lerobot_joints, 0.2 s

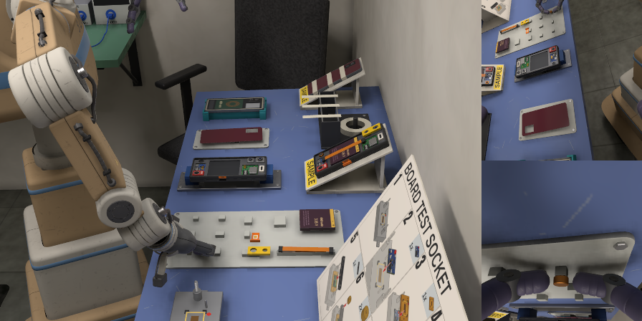R joints 65 97 -137 97 8 30 -49, 190 -471 9, 42 52 -74, -78 62 -1, 17, tips 0 -18 130, 0 16 130. L joints 72 39 -47 125 -76 18 143, 297 65 302, -10 -74 -67, -83 43 -35, 126, tips 0 75 146, 0 -74 147. Torso joints 586. Base. Camera -22 -1456 800, 27 81 -51, 93 -35 -6
{"right_j1.pos": 65.0, "right_j2.pos": 97.0, "right_j3.pos": -136.9, "right_j4.pos": 96.7, "right_j5.pos": 8.3, "right_j6.pos": 30.1, "right_j7.pos": -49.4, "right_grip.pos": 14, "right_thumb_x.pos": 0.0, "right_thumb_y.pos": -17.6, "right_thumb_z.pos": 130.3, "right_index_x.pos": 0.0, "right_index_y.pos": 16.2, "right_index_z.pos": 130.2, "left_j1.pos": 72.1, "left_j2.pos": 39.2, "left_j3.pos": -46.5, "left_j4.pos": 125.3, "left_j5.pos": -76.2, "left_j6.pos": 17.6, "left_j7.pos": 143.4, "left_grip.pos": 100, "left_thumb_x.pos": 0.0, "left_thumb_y.pos": 74.6, "left_thumb_z.pos": 146.0, "left_index_x.pos": 0.0, "left_index_y.pos": -74.1, "left_index_z.pos": 146.5, "t1.pos": 586.5, "forward.pos": 0.0, "left.pos": 0.0, "turn_left.pos": 0.0}

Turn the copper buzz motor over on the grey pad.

{"right_j1.pos": 55.4, "right_j2.pos": 87.7, "right_j3.pos": -148.4, "right_j4.pos": 89.1, "right_j5.pos": 43.2, "right_j6.pos": 30.7, "right_j7.pos": -32.9, "right_grip.pos": 13, "right_thumb_x.pos": 0.0, "right_thumb_y.pos": -18.0, "right_thumb_z.pos": 130.5, "right_index_x.pos": 0.0, "right_index_y.pos": 16.0, "right_index_z.pos": 130.2, "left_j1.pos": 72.1, "left_j2.pos": 39.2, "left_j3.pos": -46.5, "left_j4.pos": 125.2, "left_j5.pos": -76.3, "left_j6.pos": 17.6, "left_j7.pos": 143.4, "left_grip.pos": 100, "left_thumb_x.pos": 0.0, "left_thumb_y.pos": 74.6, "left_thumb_z.pos": 146.0, "left_index_x.pos": 0.0, "left_index_y.pos": -74.1, "left_index_z.pos": 146.5, "t1.pos": 586.4, "forward.pos": -0.1, "left.pos": -0.1, "turn_left.pos": 0.0}
